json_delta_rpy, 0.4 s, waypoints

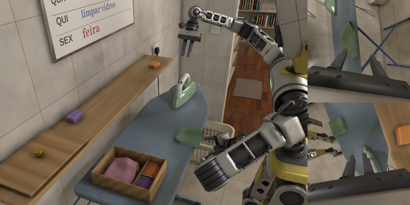R 504 -304 1211, 10 34 -94, 98 -21 3, 20. L 307 18 906, 68 -50 -53, -43 32 -85, 60. Base. Camera 236 941 1653, 30 -81 -50, -94 -33 -2

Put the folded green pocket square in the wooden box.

{"right": {"position": {"x": 0.1, "y": 0.0, "z": -0.1}}, "left": {"position": {"x": 8.5, "y": -20.6, "z": -13.8}, "rotation": {"roll": -2.2, "pitch": -3.5, "yaw": 0.1}}}
